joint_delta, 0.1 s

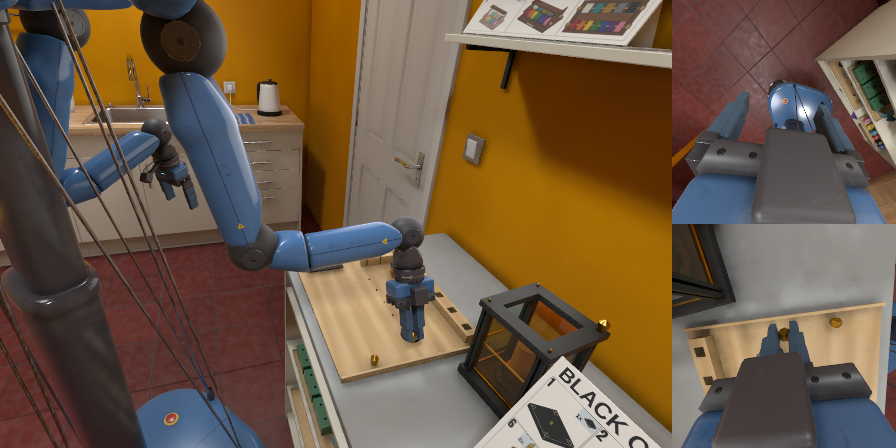R joints 41 7 91 -23 -93 80, 336 -549 79, -21 -34 -92, -84 54 -1, 16. L joints 6 -27 138 0 -99 0, 303 239 157, 20 2 -98, 10 -99 0, 94. Torso joints 831. Base. Camera -267 -736 671, 72 50 -48, 59 -80 6

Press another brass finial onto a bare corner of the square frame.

R506507583511440413484 B500500500
